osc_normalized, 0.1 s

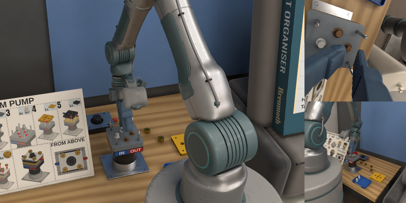R 437 121 190, -34 -3 -94, -94 -7 34, 18. Base. Camera -619 366 1086, 77 -24 -59, -26 -96 5

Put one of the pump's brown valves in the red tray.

[0.000, 0.000, -0.027, 0.000, 0.000, 0.000, 0.61, 0.000, 0.000, 0.000]
